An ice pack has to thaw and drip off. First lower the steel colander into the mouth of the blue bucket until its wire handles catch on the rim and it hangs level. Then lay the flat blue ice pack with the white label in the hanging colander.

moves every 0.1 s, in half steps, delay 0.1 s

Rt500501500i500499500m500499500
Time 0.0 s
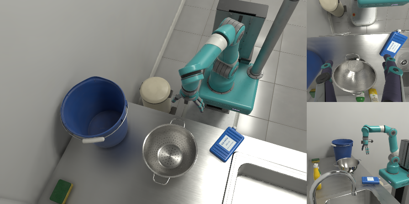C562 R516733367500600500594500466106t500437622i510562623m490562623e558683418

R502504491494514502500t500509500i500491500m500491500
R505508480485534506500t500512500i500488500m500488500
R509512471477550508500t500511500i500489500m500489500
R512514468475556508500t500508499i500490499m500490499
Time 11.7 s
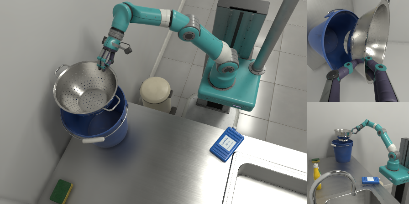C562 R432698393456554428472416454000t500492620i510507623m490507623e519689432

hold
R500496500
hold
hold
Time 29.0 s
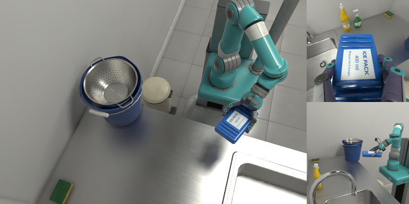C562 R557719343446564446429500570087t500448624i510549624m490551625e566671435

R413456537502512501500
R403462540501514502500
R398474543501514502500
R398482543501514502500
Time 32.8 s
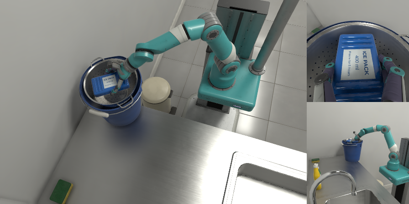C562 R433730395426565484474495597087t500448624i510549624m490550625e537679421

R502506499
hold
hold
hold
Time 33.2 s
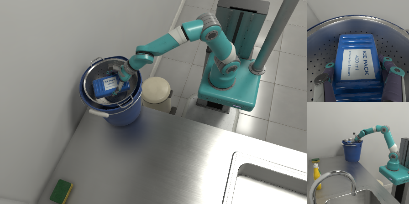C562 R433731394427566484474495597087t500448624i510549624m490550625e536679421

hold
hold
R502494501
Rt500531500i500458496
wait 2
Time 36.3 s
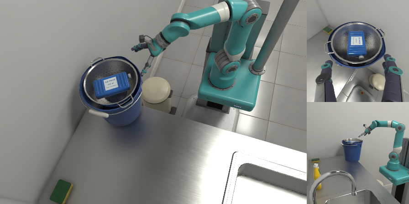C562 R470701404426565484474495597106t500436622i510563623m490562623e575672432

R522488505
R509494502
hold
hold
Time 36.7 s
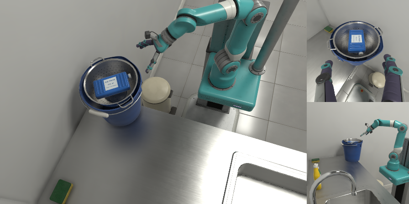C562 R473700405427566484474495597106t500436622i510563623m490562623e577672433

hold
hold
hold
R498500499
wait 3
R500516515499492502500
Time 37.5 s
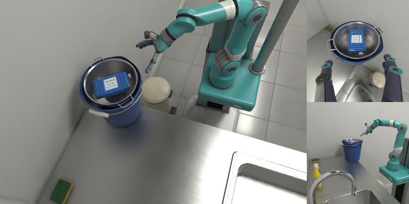C562 R473700405427566484474495597106t500436622i510563623m490562623e577672433

R500530531497484503500
R501538545495478505500
R502542547495476505500
R500544548493476506500
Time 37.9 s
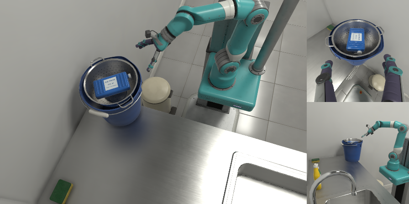C562 R473706411427563473463497593106t500436622i510563623m490562623e580672430

R498546548493476506500
R498548548494474508500
R497552544494474510500
R494556541492476510500
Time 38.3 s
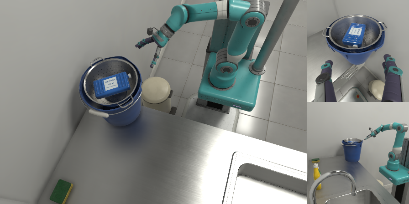C562 R473716421431558458448500585106t500436622i510563623m490562623e574672428

R491562537492476510500
R488568532490478511500
R487574528489480513500
R483582521487480514500
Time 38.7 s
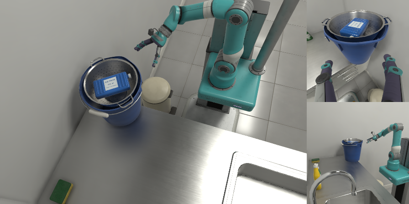C562 R471728428434550443435501576106t500436622i510563623m490562623e559672434

R479590514488482516500
R474596505486486516500
R472598497484490517500
R471600491484490517500
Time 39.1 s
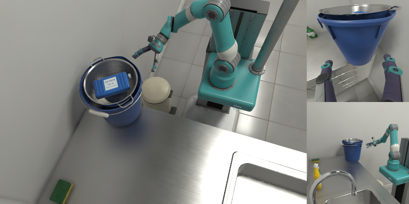C562 R467747430437536431427501568106t500436622i510563623m490562623e538680447

R468598488484490517500
R466592480485492514500
R463580470488496511500
R461562461494498508500
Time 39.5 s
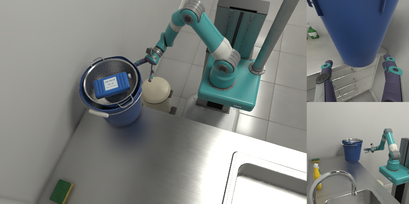C562 R460766427438521424423501563106t500436622i510563623m490562623e518696456

R460546457497498505500
R467530459
R475518469
R487508483
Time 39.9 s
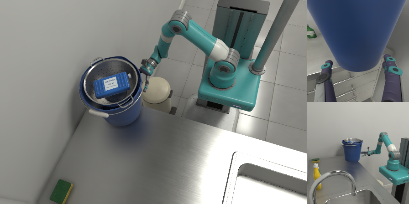C562 R452774418439517423422500562106t500436622i510563623m490562623e510704452

hold
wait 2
R500500500
R499500498
R494500491
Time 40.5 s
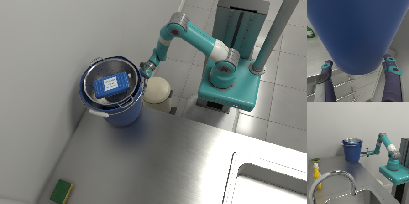C562 R451775417438517423422500562106t500436622i510563623m490562623e510704452

R488500485
R482500480499500498500
R480500478499498498500
R477500477500494500500
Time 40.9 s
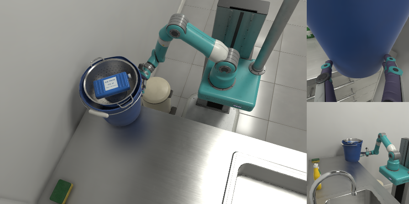C562 R449775414439518423422500562106t500436622i510564623m490562623e508705449

R473500476500490500500
R473500476500488500500
R473500476500490500500i500497501
R473500476500490500500t500501500
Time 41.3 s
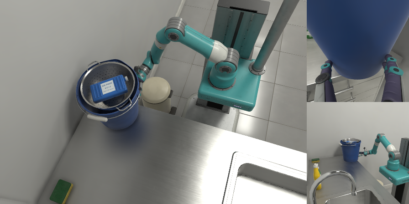C562 R444775409444517419418500557106t500436622i510565622m490562623e506708447

R473500474500490500500
R475500474500490500500t500502501i500496501
R475500475500490500500i500496502
R477500475500490500500
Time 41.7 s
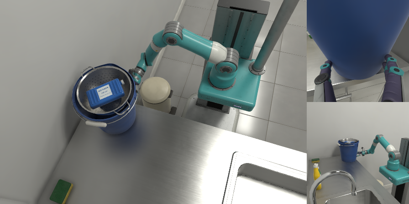C562 R438775404450517415414501551106t500435622i510564622m490562623e503712444

R476500473500490500500i500496502
R476502473500490500500t500502501
R476500473500490500500i500495502
R478500473500490500500t500503501
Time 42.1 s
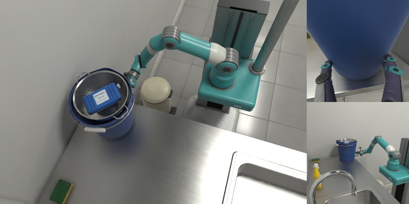C562 R434775399456517412410501544106t500436622i510564623m490562623e500716441

R478500473500490500500
R478500471500490500500
R480500470500490500500i500495502
R483500473501492502500
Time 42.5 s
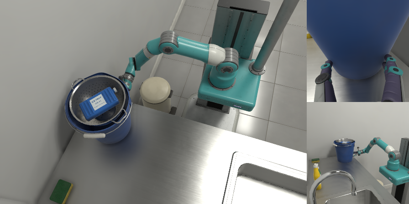C562 R429775394463517409407501538106t500436622i510564623m490562623e498721439

R486502479501494502500i500494502
hold
R497500495
hold
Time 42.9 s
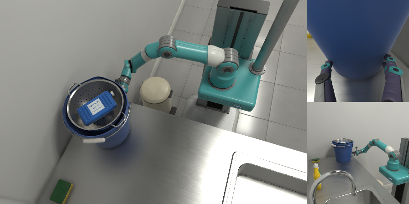C562 R427775390466517407406500534106t500436622i510563623m490562623e497724437

Rt500503502
hold
R502500501
R509494518
R519488541t500503501
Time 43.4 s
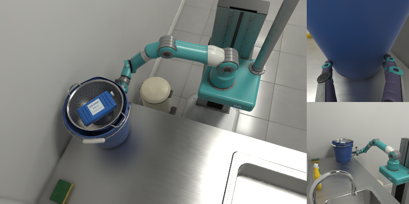C562 R427775391466517407406500534106t500437623i510562623m490562623e497723438

R531482564t500501500i500499501
R537478577t500498499i500503499
R540476583
R540476583t500498499i500503499
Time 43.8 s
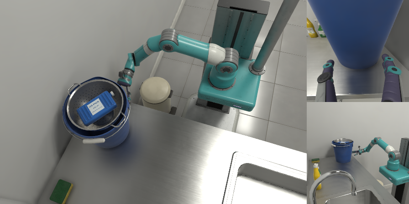C562 R434771404466517408406500535106t500438623i510560624m490562623e501716447

R536478573
R530480560
R521486542
R513492528
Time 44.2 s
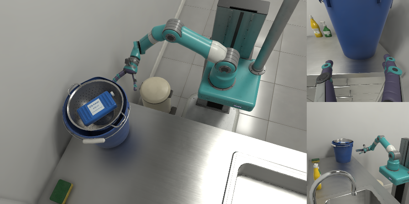C562 R441767418466517408406500535106t500437622i510563623m490562623e506712454

R506498515
hold
hold
hold
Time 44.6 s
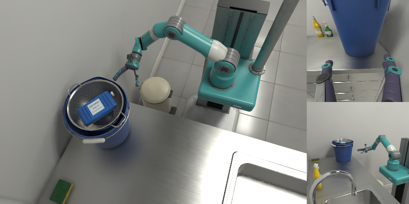C562 R442766421466517408406500534106t500437622i510563623m490562623e506712455

hold
hold
hold
hold
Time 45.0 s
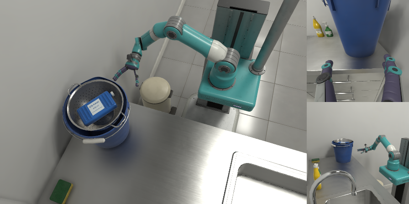C562 R442766421466517407406500534106t500437622i510563623m490562623e506712455

hold
hold
hold
hold
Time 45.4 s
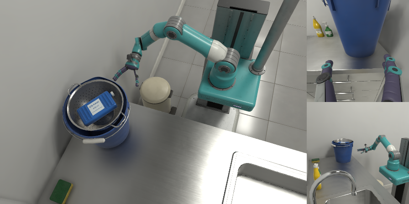C562 R442766421466517407406500534106t500437622i510563623m490562623e506712455

done
